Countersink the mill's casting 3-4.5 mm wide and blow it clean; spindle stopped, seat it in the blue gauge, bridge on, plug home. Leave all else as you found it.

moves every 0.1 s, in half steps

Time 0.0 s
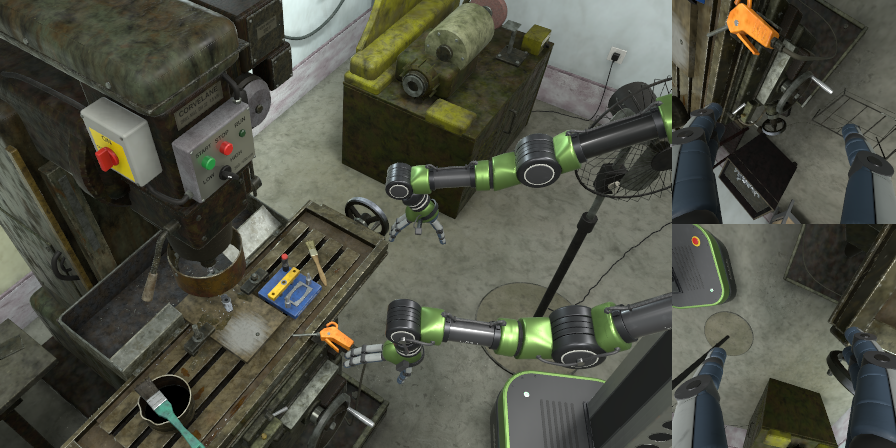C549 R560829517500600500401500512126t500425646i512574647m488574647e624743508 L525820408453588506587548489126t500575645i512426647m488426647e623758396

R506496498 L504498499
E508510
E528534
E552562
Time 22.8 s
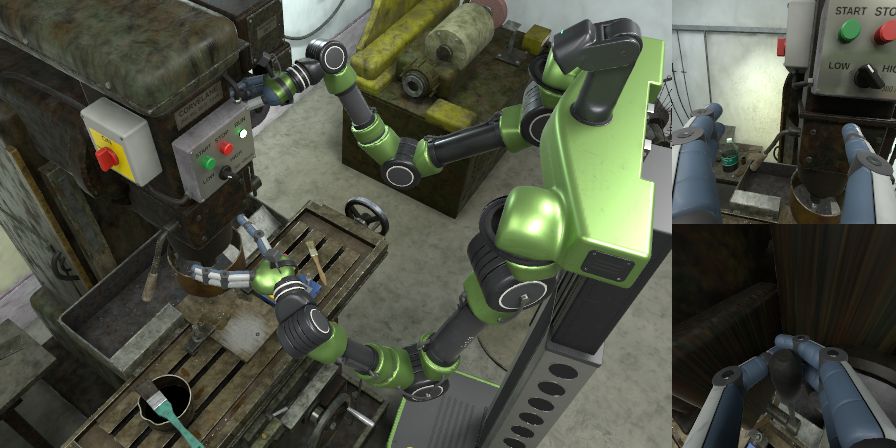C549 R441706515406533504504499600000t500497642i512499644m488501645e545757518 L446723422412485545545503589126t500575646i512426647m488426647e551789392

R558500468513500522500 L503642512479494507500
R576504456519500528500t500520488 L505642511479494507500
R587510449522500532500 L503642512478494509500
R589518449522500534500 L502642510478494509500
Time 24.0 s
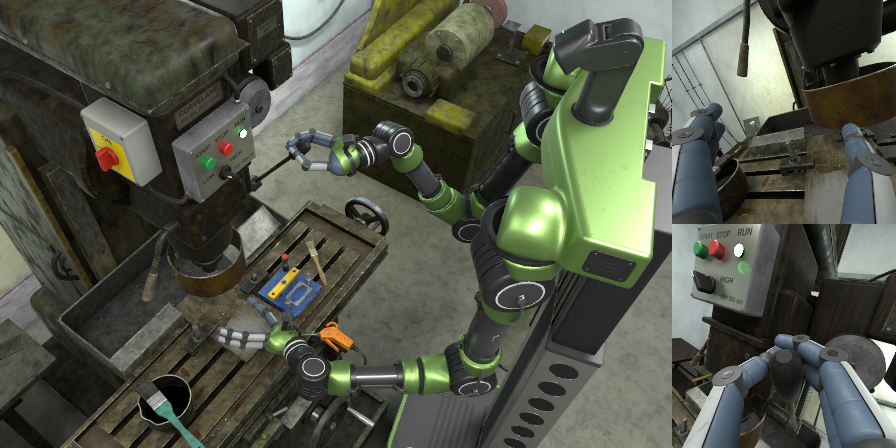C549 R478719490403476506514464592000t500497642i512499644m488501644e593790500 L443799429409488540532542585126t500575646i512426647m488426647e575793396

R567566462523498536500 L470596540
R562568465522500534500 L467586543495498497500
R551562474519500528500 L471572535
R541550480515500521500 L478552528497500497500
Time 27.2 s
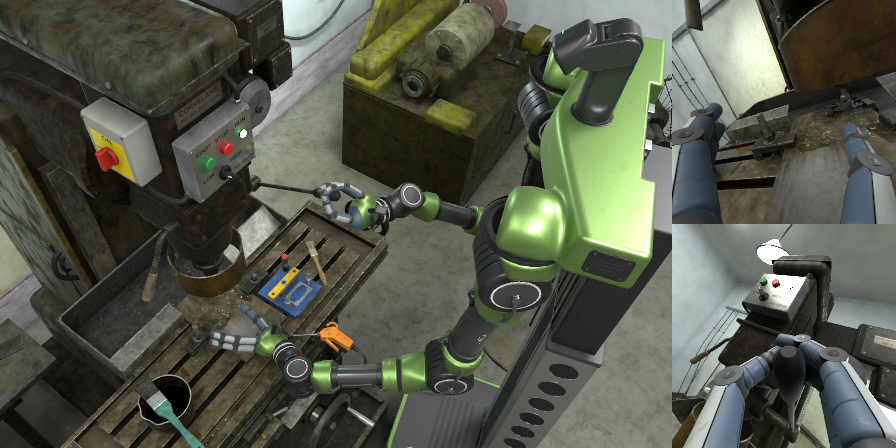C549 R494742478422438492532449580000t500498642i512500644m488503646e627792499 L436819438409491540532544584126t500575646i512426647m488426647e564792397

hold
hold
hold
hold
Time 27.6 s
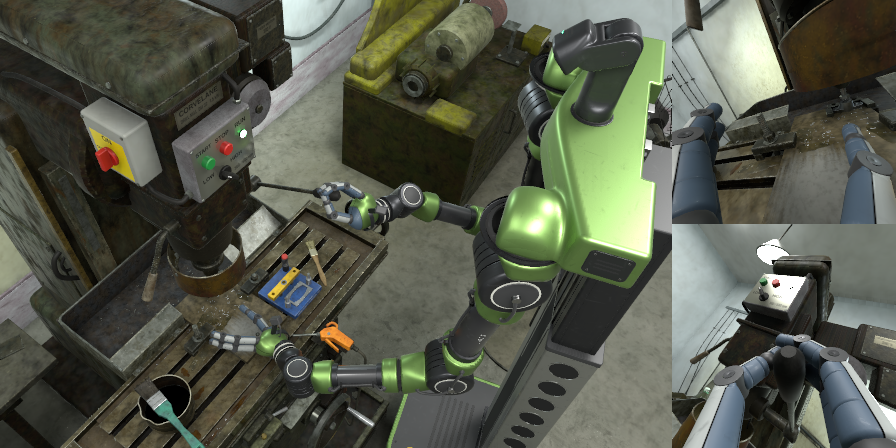C549 R494742478422438492532449580000t500498642i512500644m488503646e627792499 L436819438409491540532544584126t500575646i512426647m488426647e564792397

hold
hold
hold
hold
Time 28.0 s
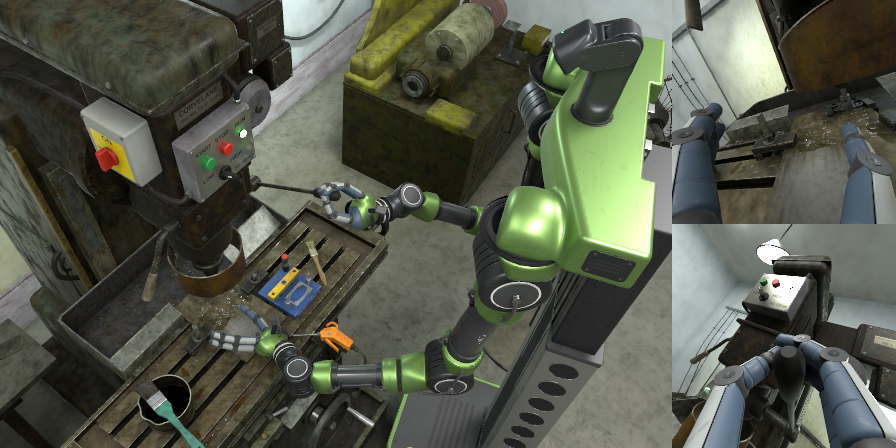C549 R494742478422438492532449580000t500498642i512500644m488503646e627792499 L436819438409491540532544584126t500575646i512426647m488426647e564792397

hold
hold
hold
hold
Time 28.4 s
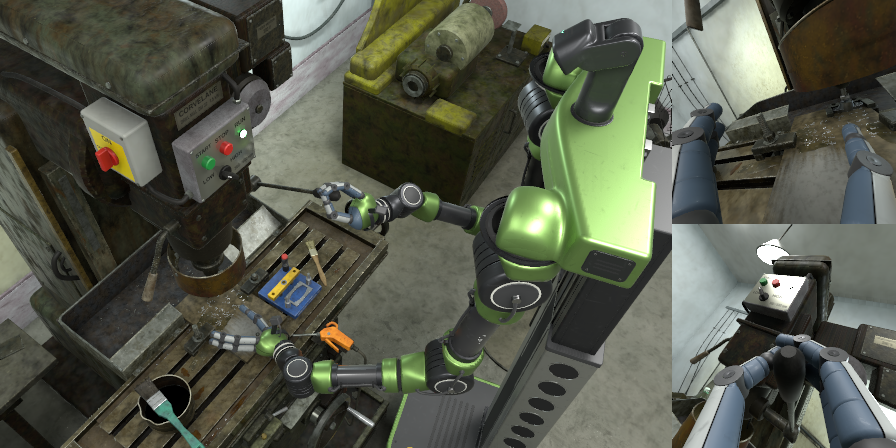C549 R494742478422438492532449580000t500498642i512500644m488503646e627792499 L436819438409491540532544584126t500575646i512426647m488426647e564792397

hold
hold
hold
hold
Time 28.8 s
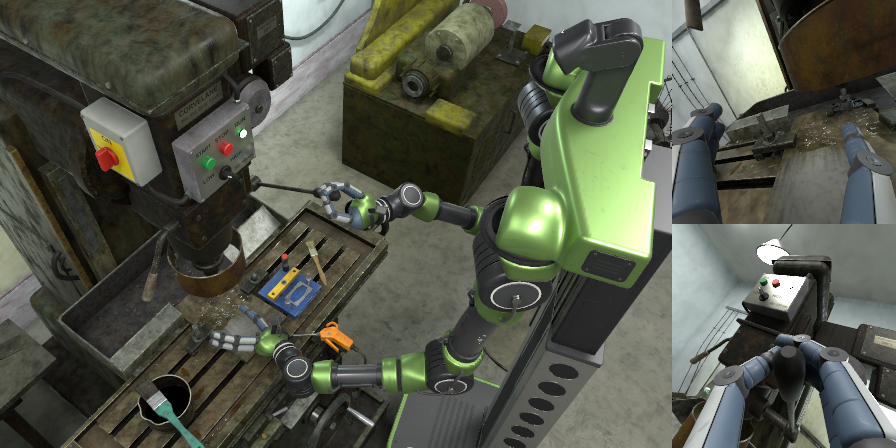C549 R494742478422438492532449580000t500498642i512500644m488503646e627792499 L435819438409491540532544584126t500575646i512426647m488426647e564792397

hold
hold
hold
hold
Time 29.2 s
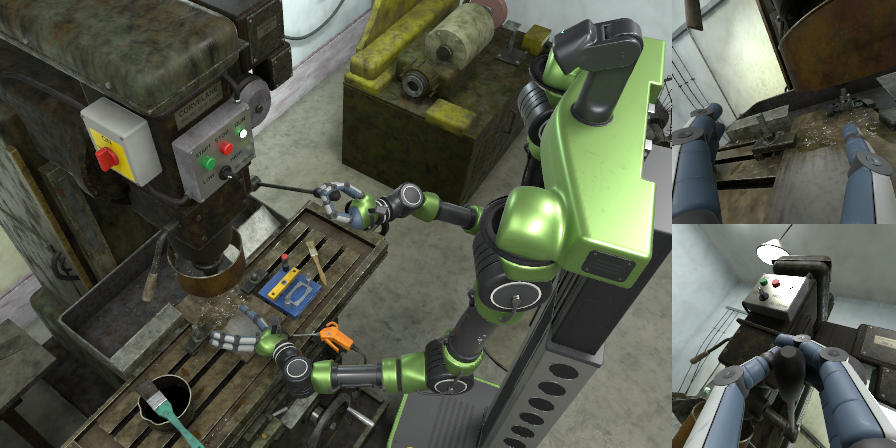C549 R494742478422438492532449580000t500498642i512500644m488503646e627792499 L435819438409491540532544584126t500575646i512426647m488426647e564792397

hold
hold
hold
hold
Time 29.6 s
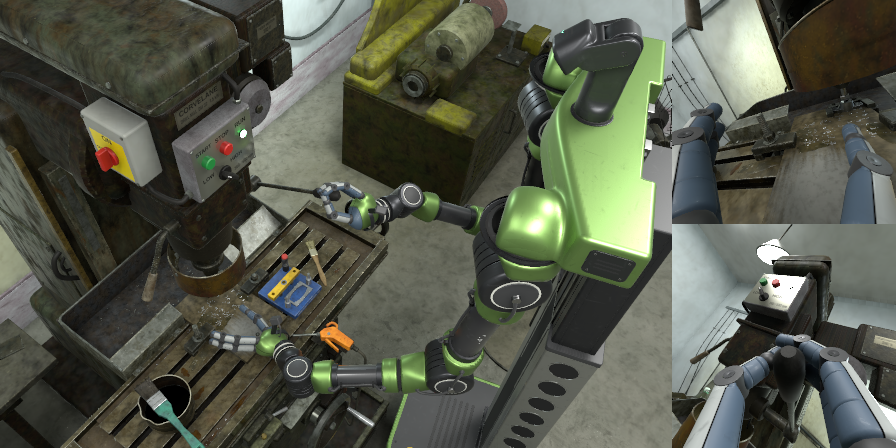C549 R494742478422438492532449580000t500498642i512500644m488503646e627792499 L435819438409491540532544584126t500575646i512426647m488426647e564792397

R515516501497500497500
R503490505491500488500
R493464514484500477500
R486450520482500475500
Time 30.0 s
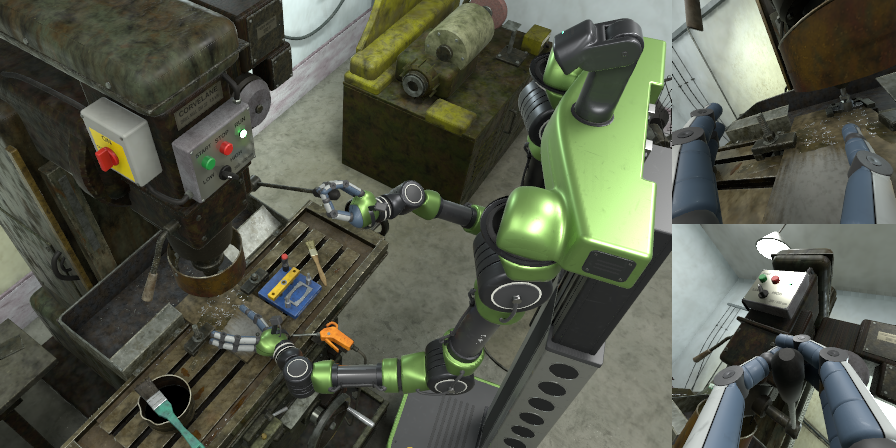C549 R494742479419441493530450581000t500498642i512500644m488503645e626793499 L436819438409491540532544584126t500575646i512426647m488426647e564792397

R481442523482500477500
R473438527482500473500
R462428533478500468500
R454422539475502465500
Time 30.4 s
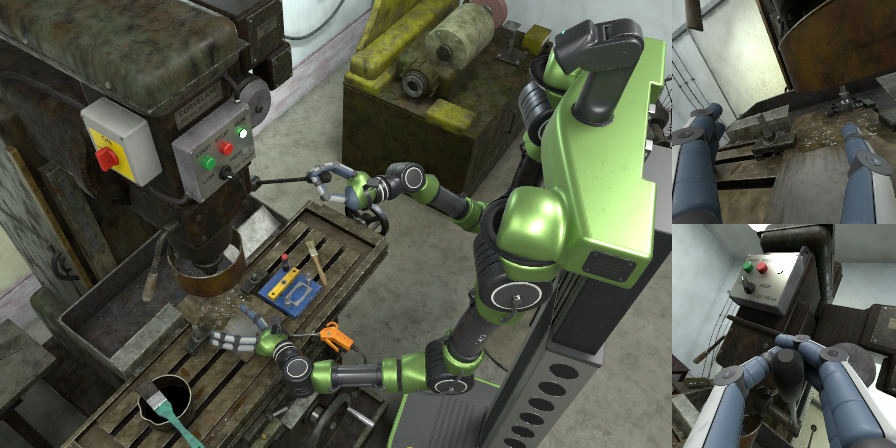C549 R488732482411454499522455586000t500498642i512500644m488502645e614793499 L436819438409491540532544584126t500575646i512426647m488426647e564792397

R447424545475502463500
R443430548475502463500
R438434551473502463500
R434440554473500463500m500480489
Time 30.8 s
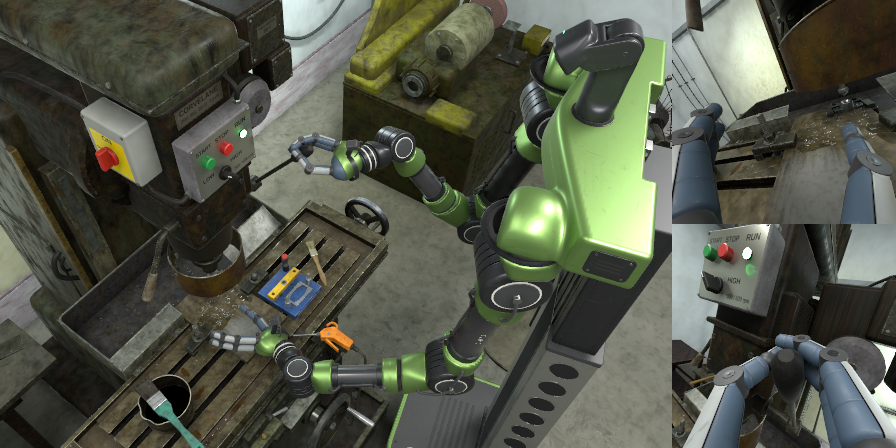C549 R478719490403475505514464592000t500499642i512500644m488502645e590789501 L436819438409491540532544584126t500575646i512426647m488426647e564792397

R431444555473500463500t500521486
R429452557475500463500
R428458560475502463500
R424466561475500463500
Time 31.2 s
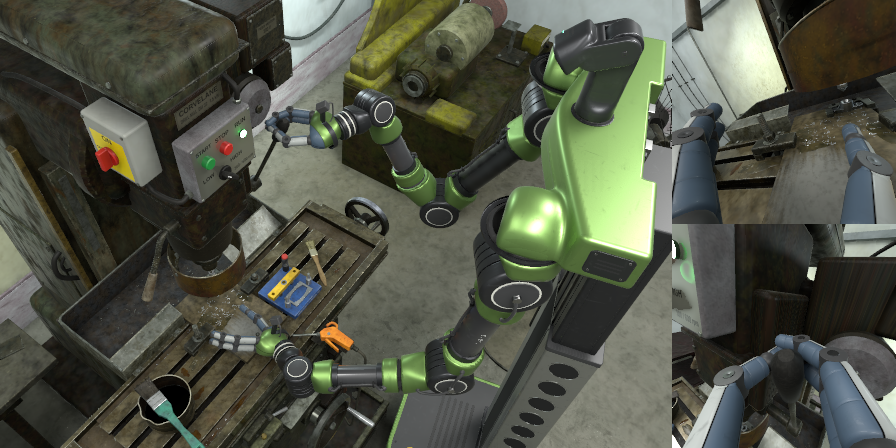C549 R465710499400497507507477597000t500499642i512499644m488502645e566778506 L436819438409491540532544584126t500575646i512426647m488426647e564792397

R422472563475500463500
R422478563473500463500
R424484563475502463500
R436492554478502468500
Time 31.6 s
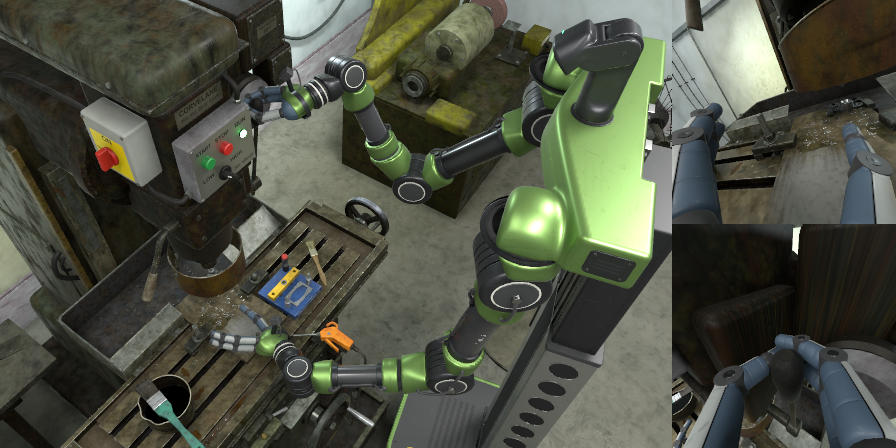C549 R448706510403523505504492600000t500499642i512499644m488502645e550763514 L436819438409491540532544584126t500575646i512426647m488426647e564792397

R453496544484500477500
R476498528489500486500
hold
hold
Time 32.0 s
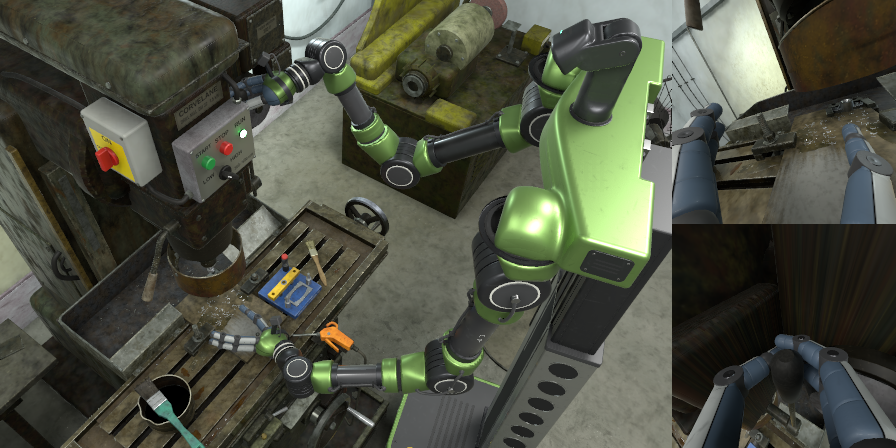C549 R441706515406534503503499600000t500499642i512499644m488502645e544756518 L435819438409491540532544584126t500575646i512426647m488426647e564792397

hold
hold
R512498506t500513492i500489494m500488494 L512476491
R513496505t500502499i500498499m500498499 L522452481500500502500
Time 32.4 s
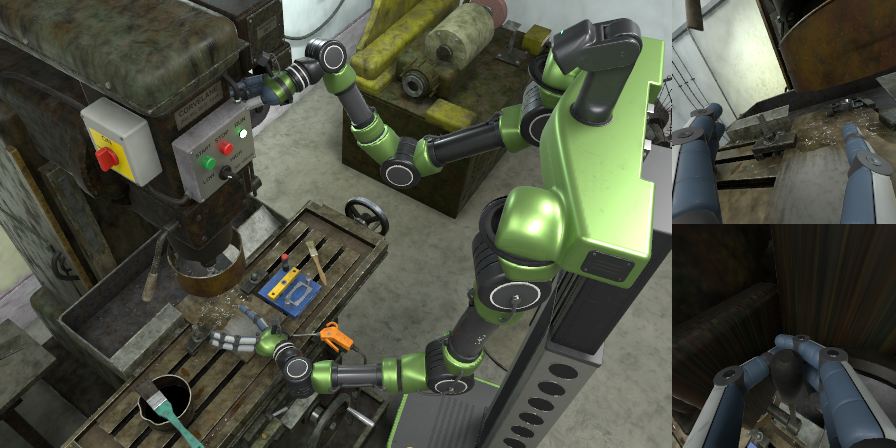C549 R441706515406534503503500600000t500498642i512499644m488502645e544756518 L436818437409491540532544584126t500575646i512426647m488426647e565792397

R517496504t500499500i500501500m500501500 L537420465503500503500
R521494503t500498500i500502500m500502500 L547398456505500503500
R521492503t500498500i500503500m500503500 L549376456509502502500
R521492503t500495500i500508500m500508500 L543366463510502500500
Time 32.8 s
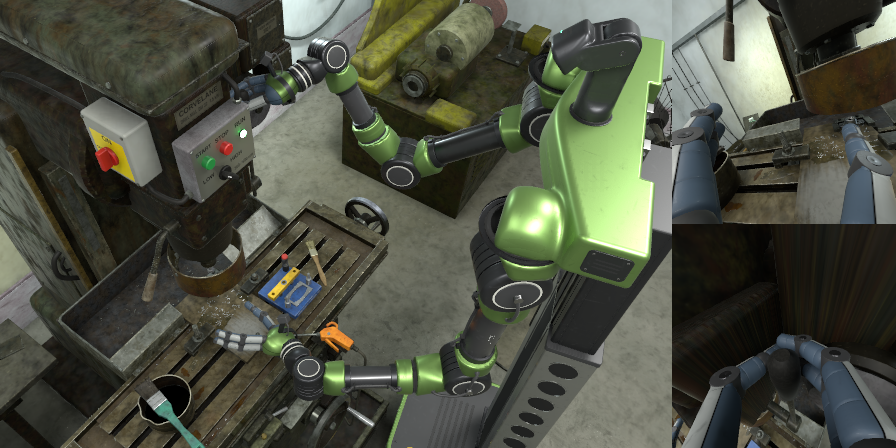C549 R442706515406535503503500600000t500494643i512501644m488504646e545756518 L441805431409489540532543585126t500575646i512426647m488426647e574793396

R518492506t500483501i500518502m500519500 L530360477516504498500
R518494506t500471500i500525502m500528499 L518360488518506496500
R526490504t500463499i500528502m500537498 L511356495521506495500
R541488499t500476500i500522501 L510356498521506493500
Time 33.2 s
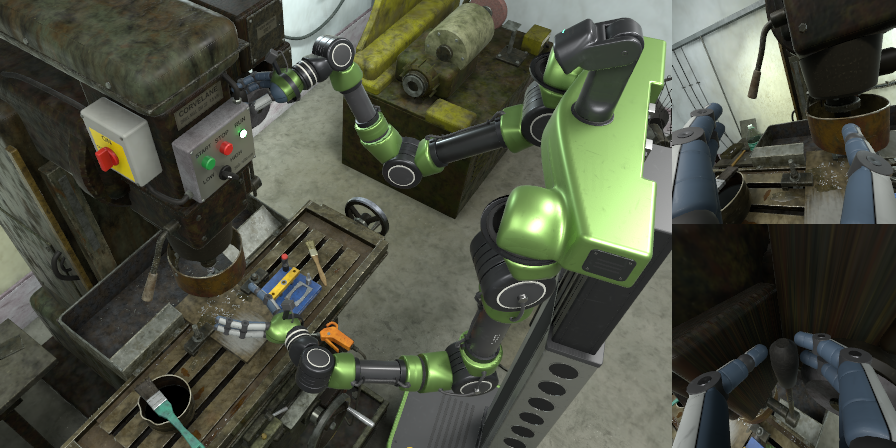C549 R446704516406534503504500600043t500467645i512524647m488530646e545757519 L446777427410488541536533588126t500575646i512426647m488426647e575793396

R572486492499500496500t500492501i500514500m500511500 L510356498521506493500
R596494482498500490500t500503501m500498501 L510356498521508493500
R592534462496500474500t500505501m500494502 L512356497521508493500
R571580443493502461500 L512356497521506493500
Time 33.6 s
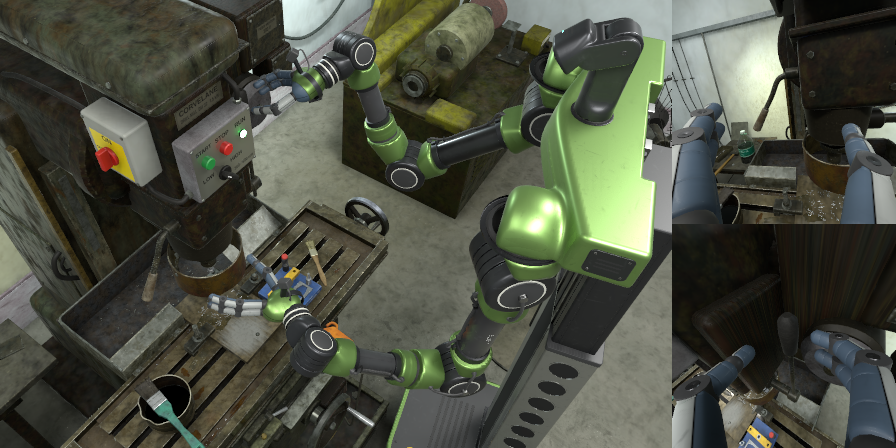C549 R459705513408540503504501600063t500459645i512537647m488540646e548760519 L448752426411487543541519589126t500575646i512426647m488426647e568793395

R549614427491504451500 L510358498521506493500
R542626423490508449500 L508358498523506493500
R539628421490510449500m500499500 L508358500521508493500
R539626421490512449500 L509358504521508493500
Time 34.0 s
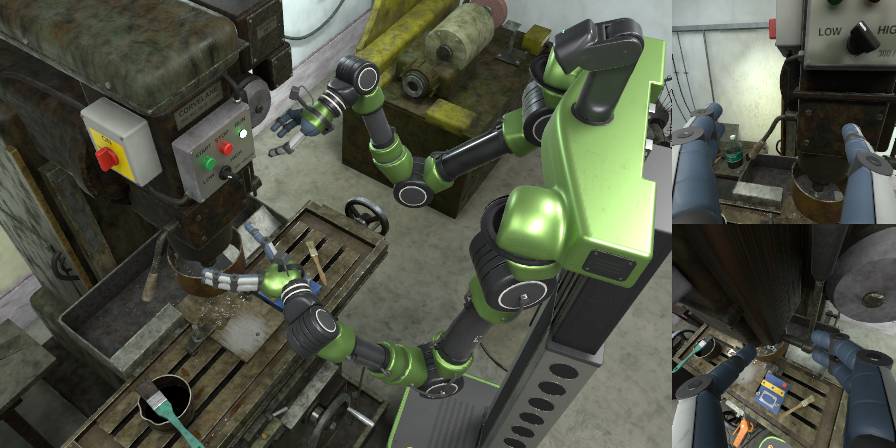C549 R467726500424565503509505599060t500461645i512538647m488539647e552767509 L449727426412486545545505589126t500575646i512426647m488426647e555790393

R541624419489512451500 L512358516519508494500
R543622418489514453500 L511360528517508492500
R544622416492516455500 L506368542513508493500
R544622416492518457500 L497380550511506493500
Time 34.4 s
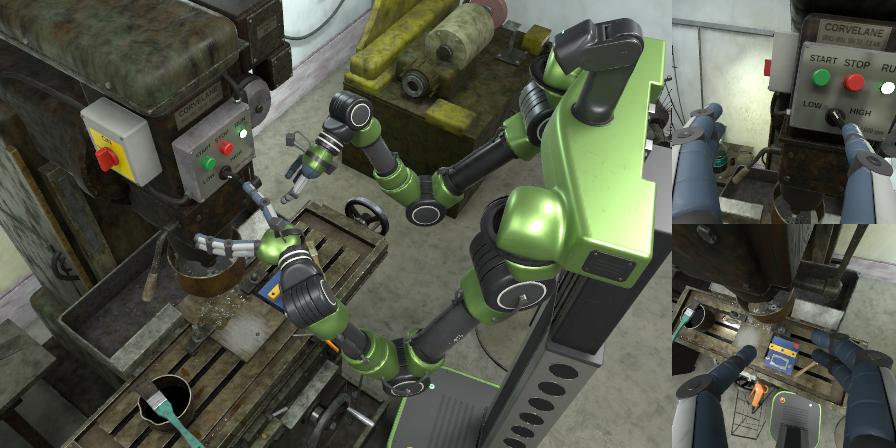C549 R475749485447585504519508598060t500461645i512538647m488538647e559773499 L450702430413486548549494587126t500575646i512426647m488426647e535784392

R544620414494520458500 L481420550507504496500
R544620414495520462500 L465458545
R548618413498520466500 L461488536
R550618413499520467500 L467496528
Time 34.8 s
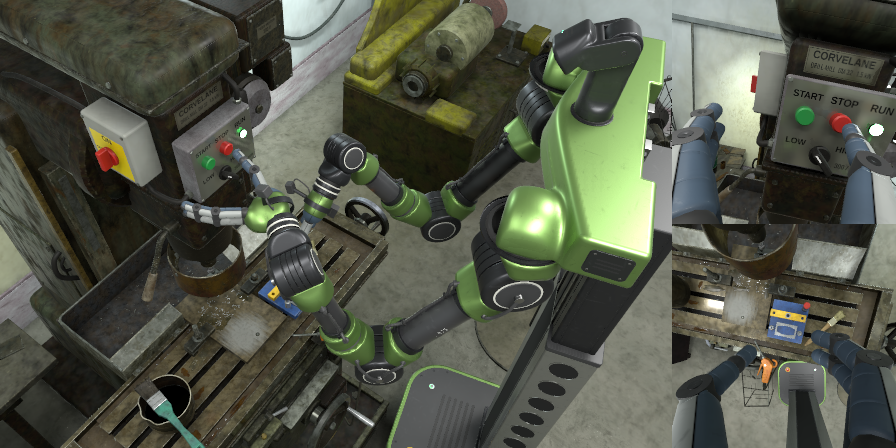C549 R482771469469595506533504594060t500461645i512538647m488538647e567779491 L444692438414486549550490586126t500575646i512426647m488426647e524777396

R552618414501520469500 L478498519
R554618414502520473500 L485498514
R554618416503520477500
R557618417505518478500 L497500507
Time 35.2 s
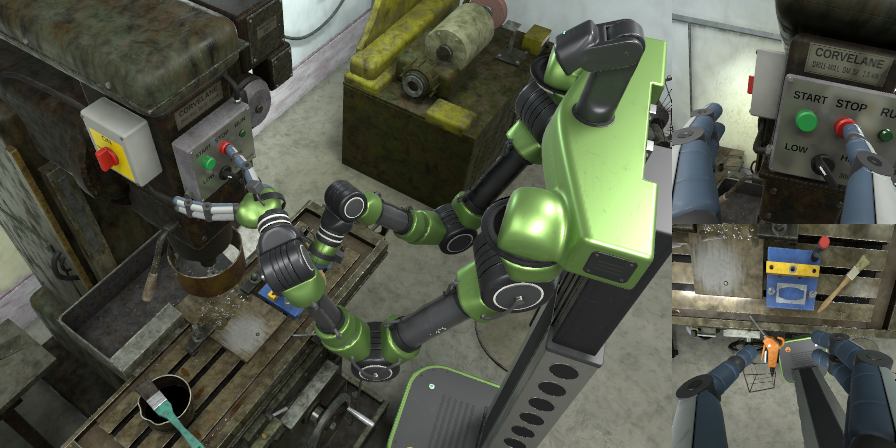C549 R490790455486599510543497590060t500461645i512538647m488538647e576783486 L441692440414486550551490585126t500576645i512426647m488426647e522776397

R558620421506518480500 L510502500
R558616423507516484500 L526504488t500498501
R553598435506514488500 L548514468
R542572449505510493500 L561530453498496502500
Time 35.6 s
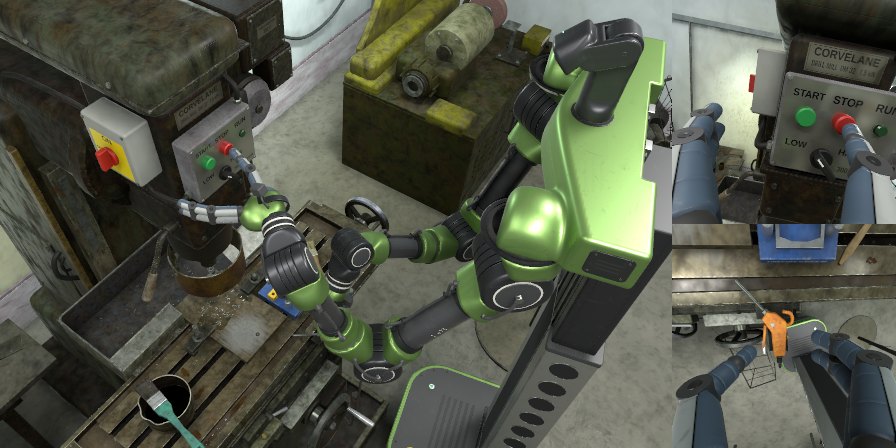C549 R501813439500599515553487584060t500461645i512538647m488538647e583785482 L444693438414486549551490586126t500575646i512426647m488426647e525778396

R528540469 L551560445495496505500
L529590446491494506500
R506504499 L509614457487492507500t500501500
R501500504 L499626467485492507500
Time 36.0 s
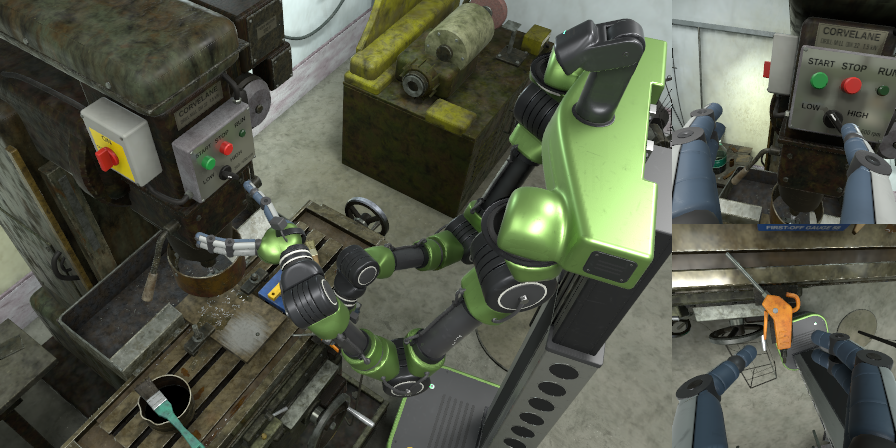C549 R505819435502599516554485583060t500461645i512538647m488538647e585786481 L450707428413485547548496588126t500575646i512426647m488426647e540786392

L498630482485492507500
L500630490483492508500
L501632496483492508500
L503628495481492508500
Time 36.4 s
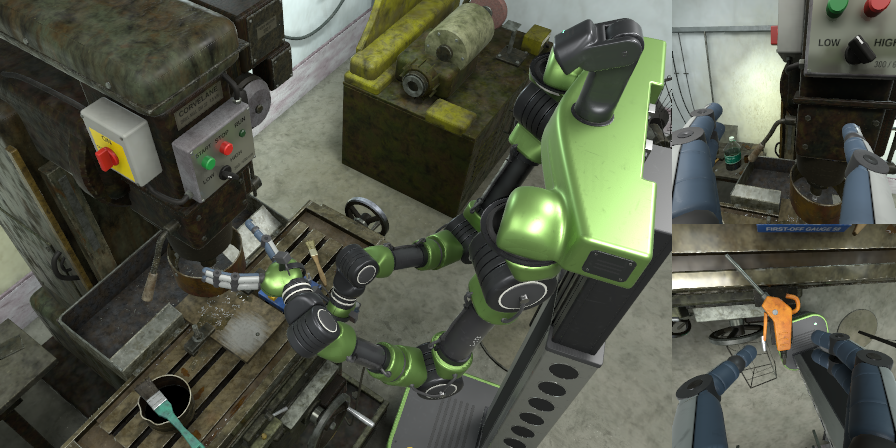C549 R504819436502599516554486583060t500461645i512538647m488538647e585786481 L449727425412485545544505589126t500576646i512426647m488426647e558791394

L503608497485494506500
L504582499489496505500
L502546502492498502500
L502520502
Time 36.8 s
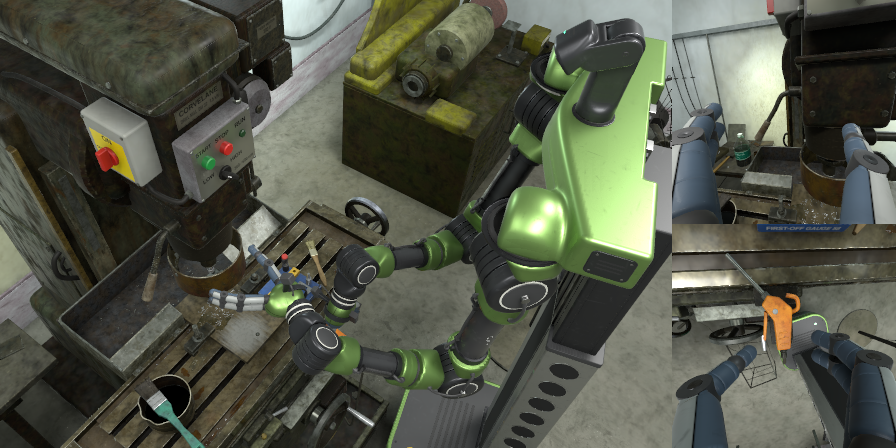C549 R504819435502599516554486583060t500461645i512538647m488538647e585786481 L449746424411485543541514590126t500576646i512426647m488426647e568793395

hold
hold
hold
hold
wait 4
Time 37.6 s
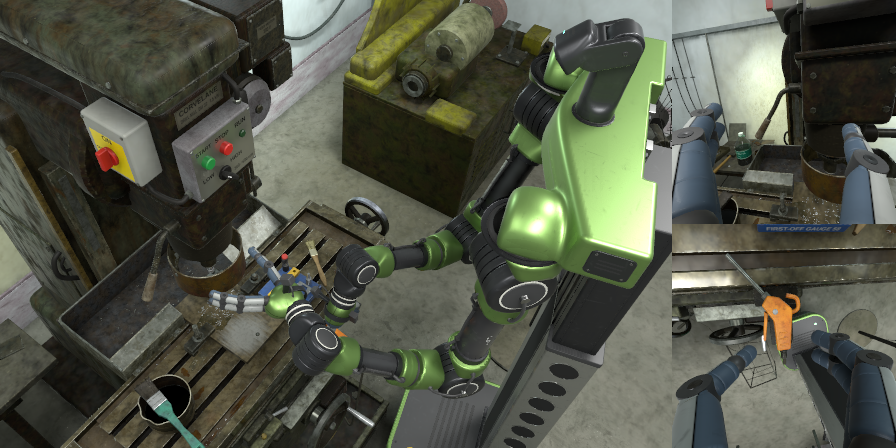C549 R504819435502599516554486583060t500461645i512538647m488538647e585786481 L449747424411486543541516590126t500576646i512426647m488426647e568793395

R502510502500502500500t500501500i500499500m500499500 L500524502496498501500
R502524502t500509499i500493499m500493499 L498552502493498504500
R502542500t500503500i500497500m500497500 L495592505487496505500
R504552499498502500500t500509499i500493499m500493499 L493618506481496506500
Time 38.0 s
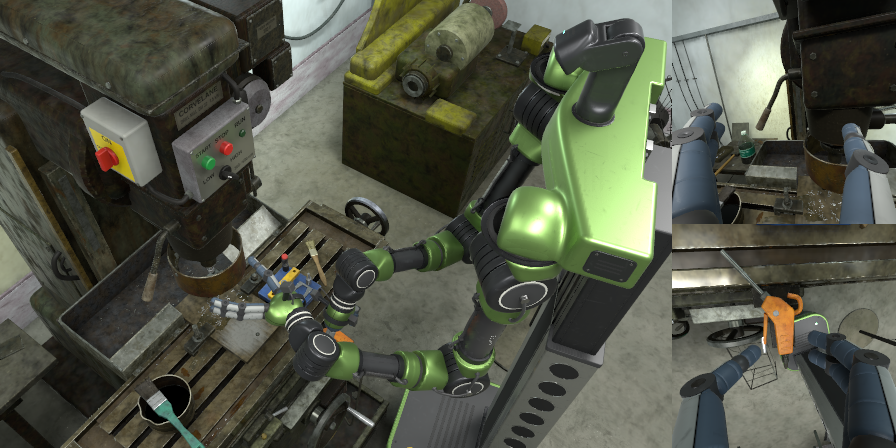C549 R504822435502599516555485582051t500466645i512534646m488534646e586786482 L448755425410486542539520590126t500576646i512426647m488426647e571793396

R504556499t500519495i500485497m500485497 L491636506477494507500
R504550501498502500500t500499500i500500501m500499500 L489640507477494507500
R502542502m500503501 L489640507477494507500
R502534502i500508502 L489640507479494507500
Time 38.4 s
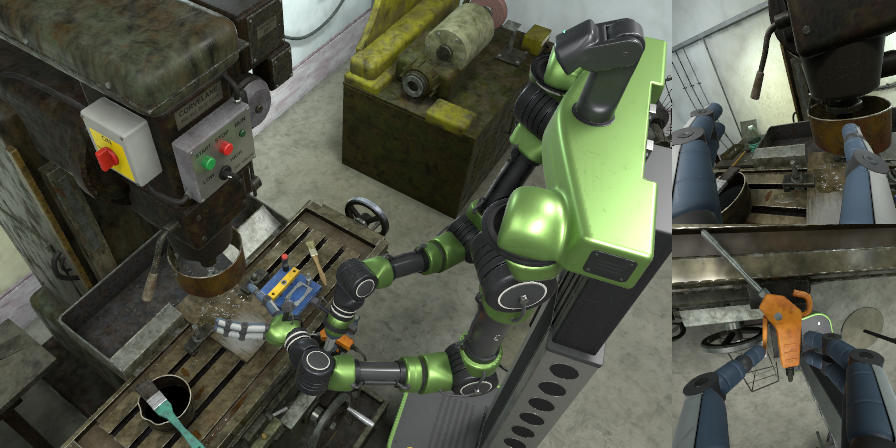C549 R504833435503599515556486582046t500468645i512531647m488531646e588787483 L446783426410487541534535587126t500576646i512426647m488426647e576793396

R502526500t500495501 L484634510481494504500
R502518500 L479628515484496502500
R502510502 L472616519
L468608522493500497500
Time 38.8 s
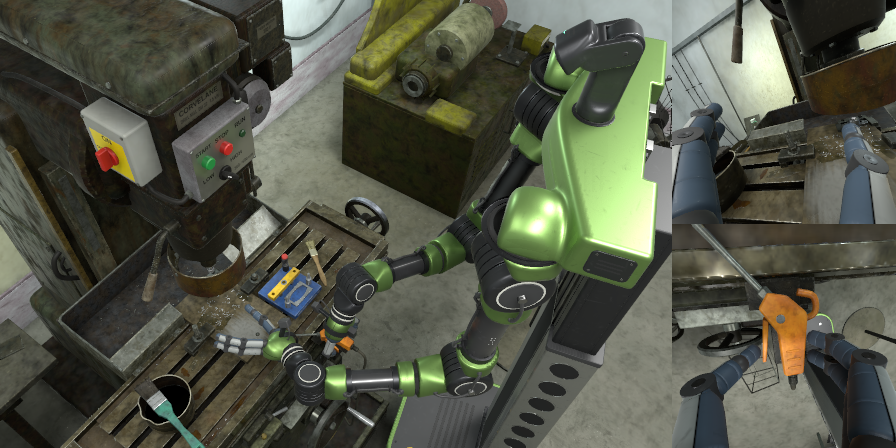C549 R504836435503599515556486582051t500465645i512533647m488533646e588787483 L442804428409488540532543585126t500576646i512426647m488426647e573793396

L470588519495500497500
L477566516
L488538511
L497514505498500498500
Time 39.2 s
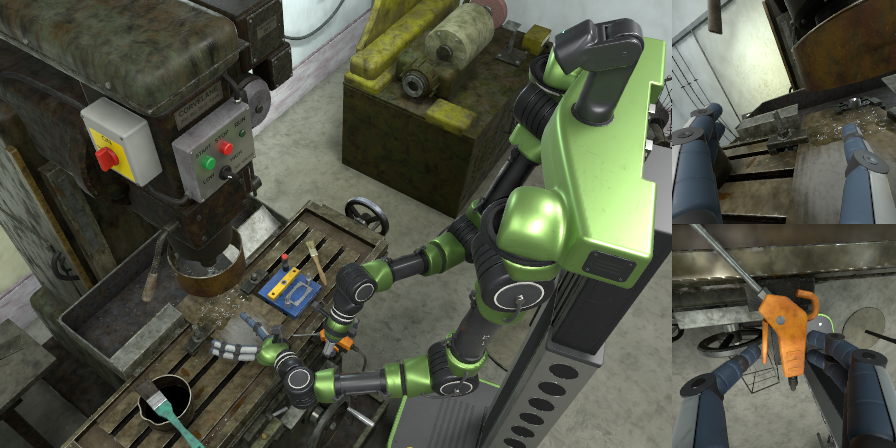C549 R504836435503599515556486582051t500465645i512533647m488533646e588787483 L437817431409490540532544584126t500576646i512426647m488426647e566792396

hold
hold
hold
Rt500504500i500495500m500496500
Rm500495500
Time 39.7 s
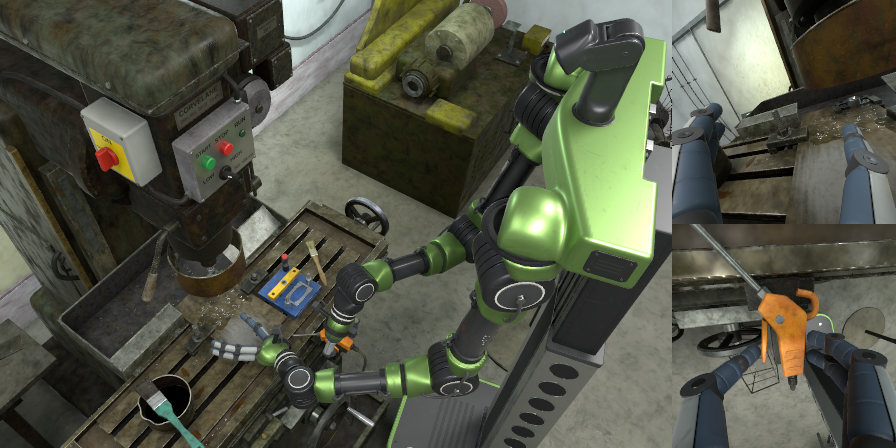C549 R504836435503599515556486582050t500466645i512533647m488533647e588787483 L437817431409491540532545584126t500576646i512426647m488426647e566792396

Rt500505500i500495500
Rt500499500i500498500m500495500
Rt500501500i500497499m500499500
Rt500505499i500495498m500497499
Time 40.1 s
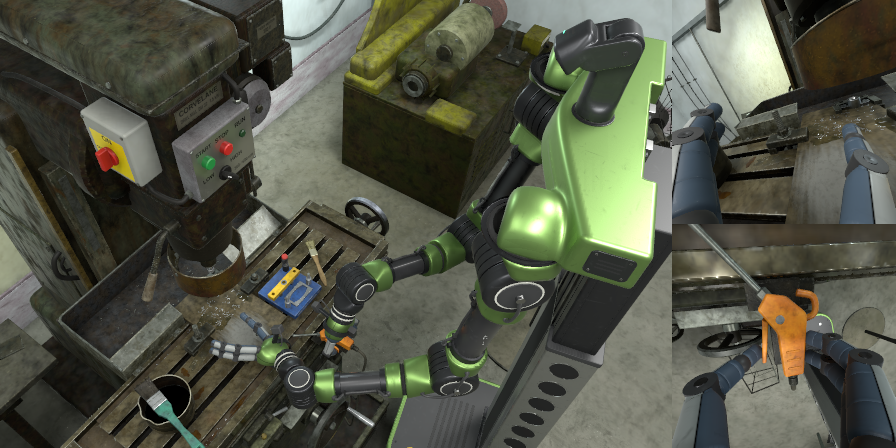C549 R504836435503599515556486582045t500467645i512530647m488529647e588787483 L437817431409491540532545584126t500576646i512426647m488426647e566792396

Rt500508498i500494498m500497499
Rt500507499i500495499
Ri500494499m500496499
hold
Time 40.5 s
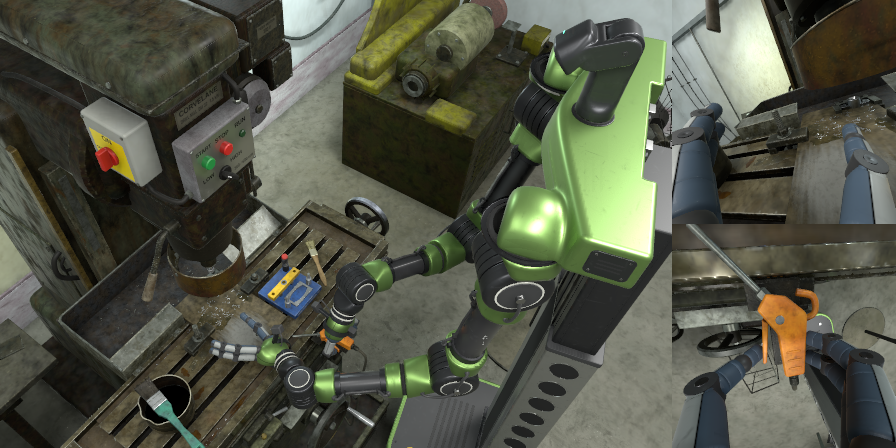C549 R504836435503599515556486582043t500470645i512530646m488529646e588787483 L437817431409491540532545584126t500576646i512426647m488426647e566792396

Ri500493499
Rt500506499
R502496500
R502490500
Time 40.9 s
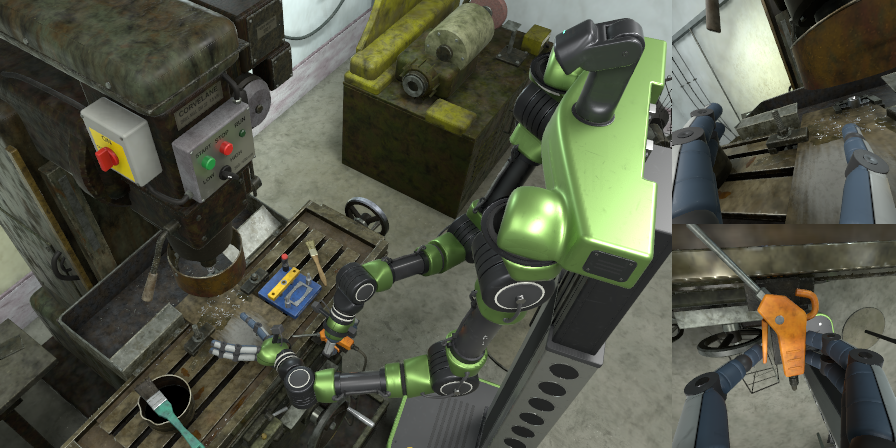C549 R504836435503599515556486582042t500470645i512529647m488528646e588787483 L437817431409491540532545584126t500576646i512426647m488426647e566792396

R502478502
R502458502500502500500
R500436502502502498500
R495408505501506494500
